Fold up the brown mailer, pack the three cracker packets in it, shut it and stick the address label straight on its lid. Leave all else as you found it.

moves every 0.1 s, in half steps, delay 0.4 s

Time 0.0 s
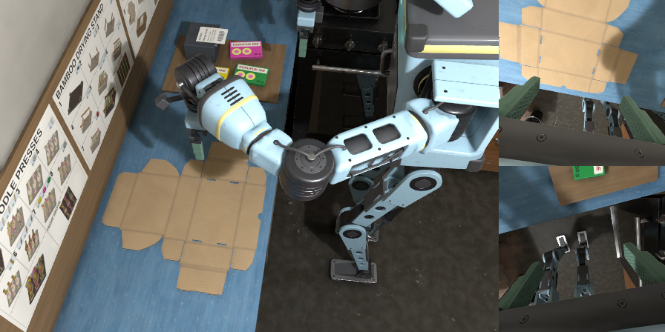C555 R540749536499600500516500599110e570709606 L473736437500600500517500599110e527693383

hold
B500501500
B499504500
B499508500
B498512500
B497516500
B496520501
B496524501
B496527501
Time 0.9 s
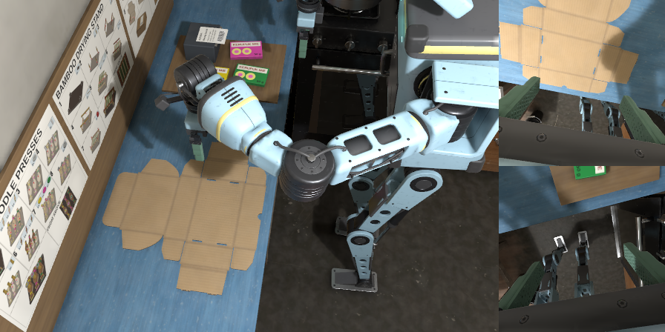C555 R540749533499600500516500599110e570709603 L473736434500600500517500599110e527693380

B495529500
B494532500
B494534500
B494536501
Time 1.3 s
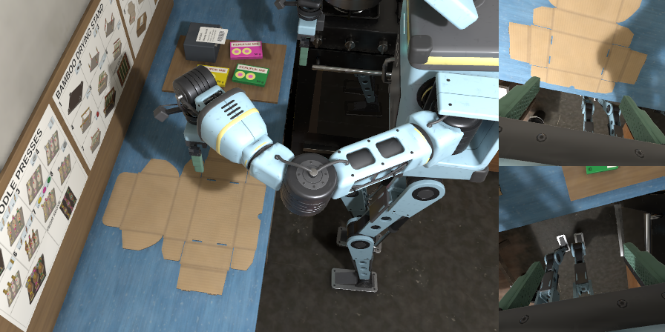C555 R540749523499600500516500599110e570709593 L473736424500600500517500599110e528693370

B494537501
B494538501
B493538501
B493538501
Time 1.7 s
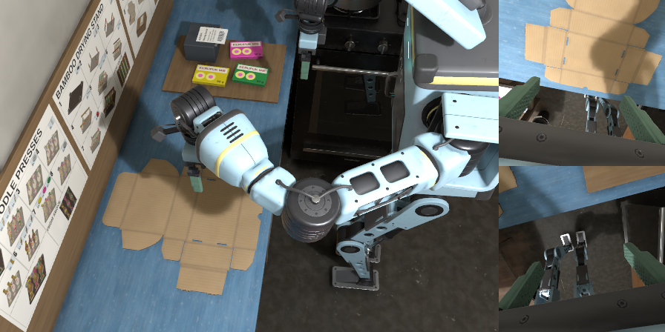C555 R540749510499600500516500599110e570709578 L473736411500600500517500599110e528693355

B493537500
B494537500
B494536501
B494534501
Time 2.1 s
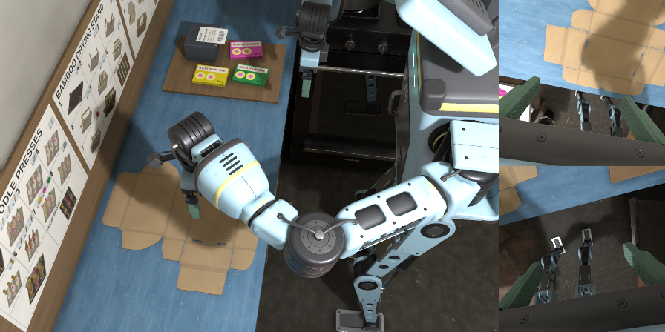C555 R540749493499600500516500599110e570709561 L473737393500600500517500599110e528693338

B495532501
B495529500
B495526500
B496523500
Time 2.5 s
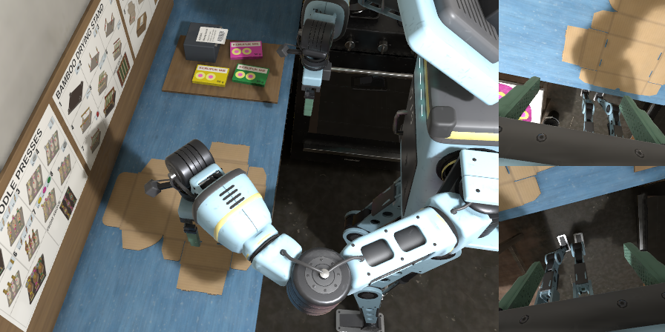C555 R540749476499600500516500599110e570709545 L473736377500600500516500599110e529693322

B497520501
B497516501
B498512500
B499508500
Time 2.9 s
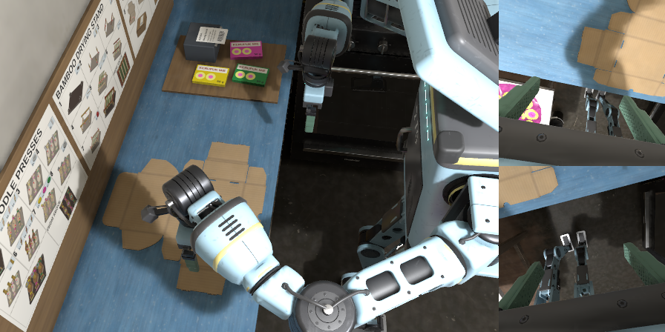C555 R540749463499600500516500599110e570709533 L474736363500600500516500599110e529693310

B499504500
hold
hold
hold
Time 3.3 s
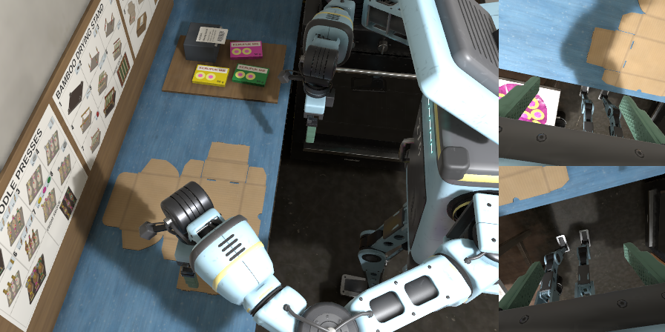C555 R540749457499600500516500599110e570709528 L474736357500600500516500599110e529693304

hold
hold
R451522511501500506460 L479546524501500511460
R402544523502500514460 L457592550503500520460
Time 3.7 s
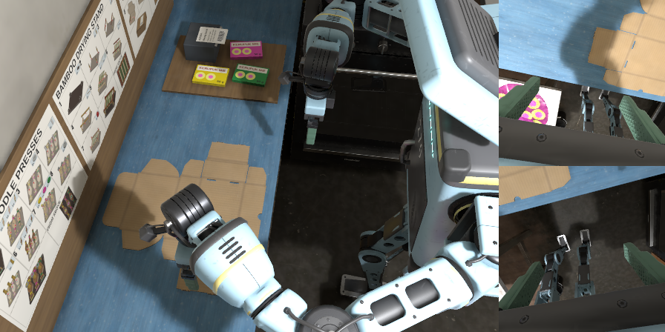C555 R540749457499600500515500599110e570709527 L474736357500600500516500599110e529693304

R380556529503500515460 L445616562503500522460
R378552528502500517460 L445612562503500525460
R382550526502500517460 L448610558505500526460e490550546
R382550526504500518460 L449610557505500526460e491550551
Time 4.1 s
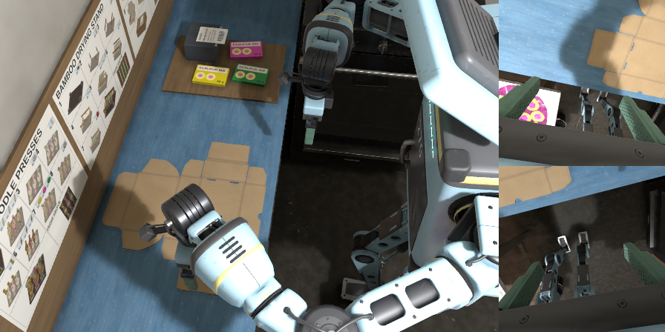C555 R531754459495600501516500599093e569711526 L470746362493600501516500599090e528697307

R380550529504500518460 L448610551503498525460e493554558
R380554529502500517464 L452612544503500520467e497558563
R381552527504500518500 L457598530503500512500e499552564
R382552526504500518500 L464588518e502544567
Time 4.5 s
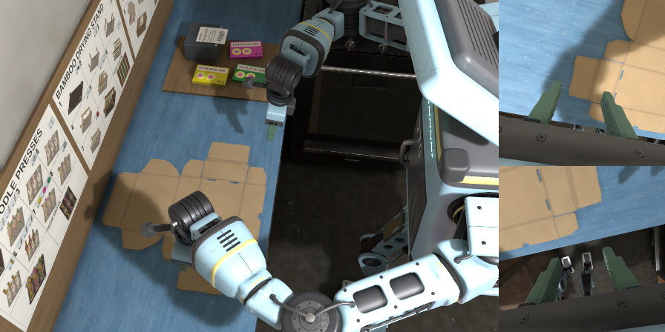C555 R508763464485599502516500599043e565715521 L459766373478597504516500599040e525708318

R393560521502498517500 L470574510
R407568520502498514500 L476556505
R428574515 L486532502
R447572510501500506500
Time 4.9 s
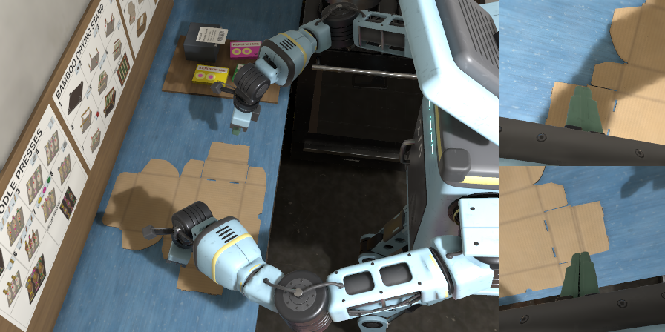C555 R479776471473596505516500599000e559718511 L449791382467594506515500599000e525719332

R464562505
R476550502
R487530500
hold
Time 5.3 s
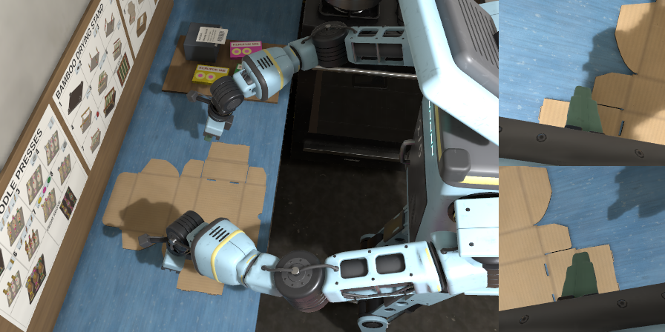C555 R464790474468594505515500599000e553724497 L445798383467594506515500599000e526723340

hold
hold
R500520497 L503522500
R499536492 L503544500
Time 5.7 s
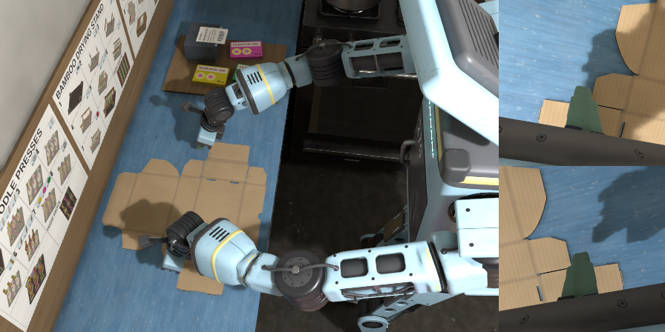C555 R460798475466594505515500599000e551727490 L445798383466594506515500599000e526723340

R500542493500498500500 L503548500498498499500
R500530497 L500532500
R502518501 L501516498
hold
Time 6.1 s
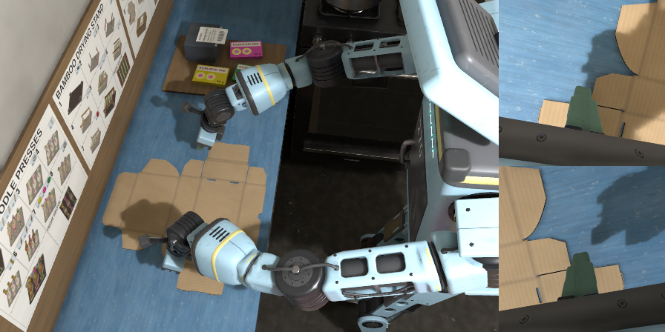C555 R460801474466594505515500599000e551728486 L446802383466594506515500599000e527726342

hold
R498500499 L501504498500500500500
hold
hold
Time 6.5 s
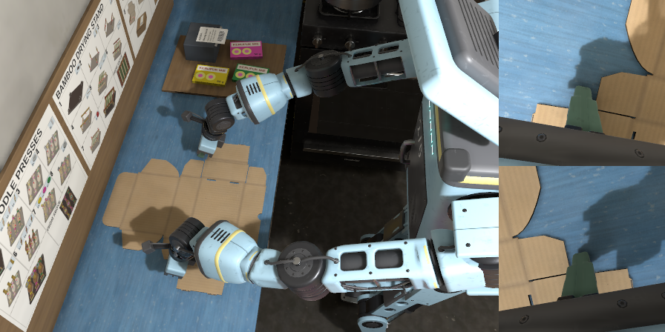C555 R460807474466594505515500599000e551730483 L446807383466594505515500599000e528728346

hold
hold
R498504499
R498506499
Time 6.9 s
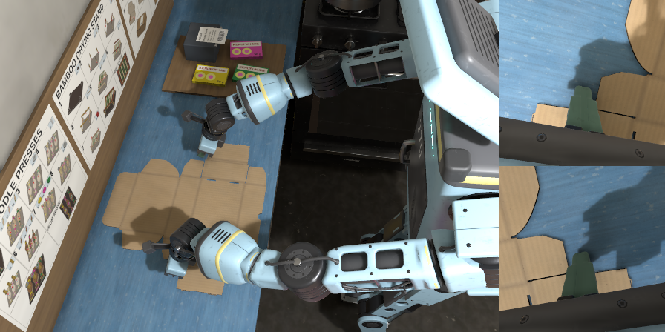C555 R460807474466594505515500599000e551730483 L446807383466594505515500599000e528728346

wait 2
R519506495e511502539 L521504499
R541506489 L544506498
R560506488 L560506493
R570506488 L569506492
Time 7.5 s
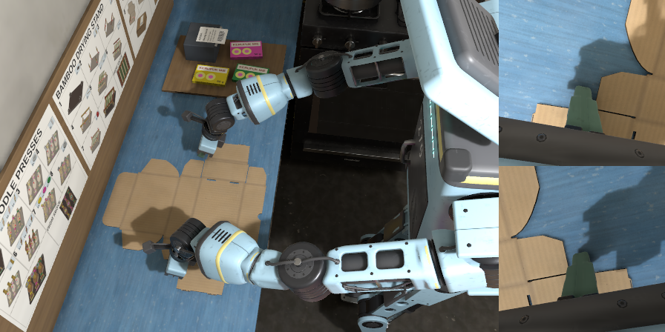C555 R460807474466594505515500599000e551730483 L446807383466594505515500599000e528728346

R567506491 L567506491e505496434
R563506493 L564504491e508494440
R564506491 L564504491e512498449
R564506491 L564504491e514502453
